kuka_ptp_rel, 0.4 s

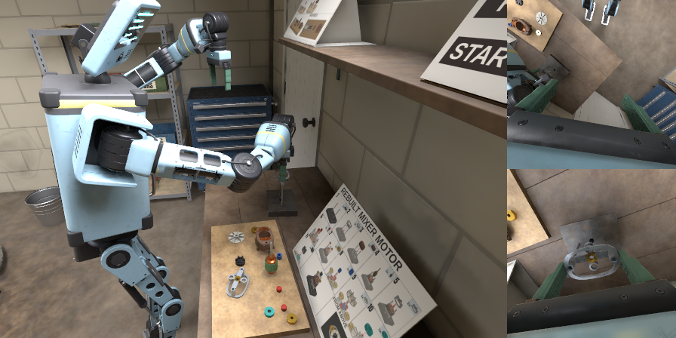R joints 74 22 -53 67 57 -104 66, 569 -208 983, 0 0 -100, 53 85 0, 87. L joints 121 7 -73 71 -74 115 -109, 432 11 1317, 0 0 -100, 0 100 0, 110. Torso joints 512. Base. Camera -54 -992 1547, 46 74 -48, 84 -54 -2

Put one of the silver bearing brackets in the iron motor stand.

R: PTP_REL {A1 -0.40, A2 -0.06, A3 -0.10, A4 -0.26, A5 -0.25, A6 0.54, A7 -0.18}
R: GRIP(74.0)
